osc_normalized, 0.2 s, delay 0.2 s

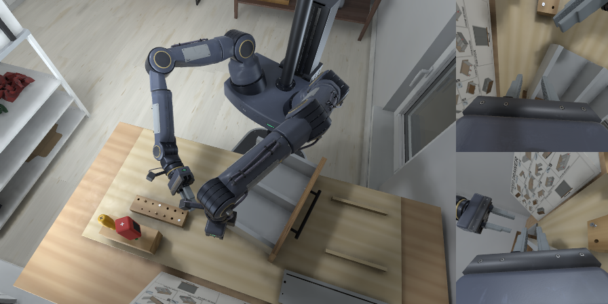R 663 60 147, 40 91 -12, 37 -28 -89, 18. L 664 185 197, 0 1 -100, -92 -40 0, 40. Base. Camera 813 342 988, -39 -32 -86, -61 79 -2

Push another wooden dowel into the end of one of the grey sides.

[-0.033, -0.030, -0.013, -0.093, -0.147, 0.127, 0.67, 0.000, 0.000, 0.000, 0.000, 0.000, 0.000, 0.28, 0.000, 0.000, 0.000]
